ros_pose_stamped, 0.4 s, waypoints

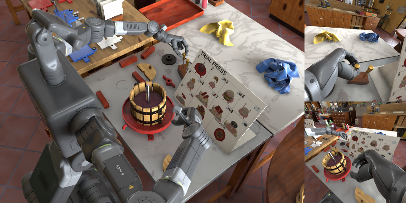R 319 -254 301, -17 65 -74, 97 25 0, 20, tips 15 29 125, 21 64 126, 4 64 125, -12 65 121, -27 67 109. L 693 143 137, 0 -73 -68, -100 1 -1, 12, tips 15 -33 124, 24 -60 125, 6 -59 125, -10 -40 64, -21 -39 58. Base. Camera -122 -719 1185, 36 51 -78, 81 -58 0
right_pose: {position: {x: 0.3191, y: -0.2537, z: 0.3006}, orientation: {x: -0.570, y: -0.739, z: -0.218, w: 0.285}}
right_gripper: {position: 0.0200}
right_thumb: {thumb_x: 0.0152, thumb_y: 0.0292, thumb_z: 0.1246}
right_index: {index_x: 0.0214, index_y: 0.0644, index_z: 0.1258}
right_middle: {middle_x: 0.0039, middle_y: 0.0639, middle_z: 0.1252}
right_ring: {ring_x: -0.0120, ring_y: 0.0646, ring_z: 0.1214}
right_little: {little_x: -0.0270, little_y: 0.0671, little_z: 0.1089}
left_pose: {position: {x: 0.6927, y: 0.1426, z: 0.1366}, orientation: {x: 0.644, y: -0.653, z: 0.286, w: 0.279}}
left_gripper: {position: 0.0120}
left_thumb: {thumb_x: 0.0152, thumb_y: -0.0328, thumb_z: 0.1238}
left_index: {index_x: 0.0236, index_y: -0.0602, index_z: 0.1249}
left_middle: {middle_x: 0.0064, middle_y: -0.0595, middle_z: 0.1250}
left_ring: {ring_x: -0.0096, ring_y: -0.0403, ring_z: 0.0641}
left_little: {little_x: -0.0210, little_y: -0.0391, little_z: 0.0581}
base: {forward: 0.0000, left: 0.0000, turn_left: 0.000}

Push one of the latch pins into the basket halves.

right_pose: {position: {x: 0.3193, y: -0.2537, z: 0.3008}, orientation: {x: -0.570, y: -0.739, z: -0.218, w: 0.284}}
right_gripper: {position: 0.0201}
right_thumb: {thumb_x: 0.0153, thumb_y: 0.0292, thumb_z: 0.1246}
right_little: {little_x: -0.0271, little_y: 0.0662, little_z: 0.1089}
left_pose: {position: {x: 0.6928, y: 0.1421, z: 0.1446}, orientation: {x: 0.644, y: -0.654, z: 0.286, w: 0.275}}
left_gripper: {position: 0.0000}
left_thumb: {thumb_x: 0.0161, thumb_y: -0.0448, thumb_z: 0.1208}
left_index: {index_x: 0.0227, index_y: -0.0545, index_z: 0.1231}
left_middle: {middle_x: 0.0063, middle_y: -0.0546, middle_z: 0.1227}
left_ring: {ring_x: -0.0096, ring_y: -0.0403, ring_z: 0.0602}
left_little: {little_x: -0.0200, little_y: -0.0391, little_z: 0.0551}
base: {forward: 0.0002, left: 0.0002, turn_left: 0.000}
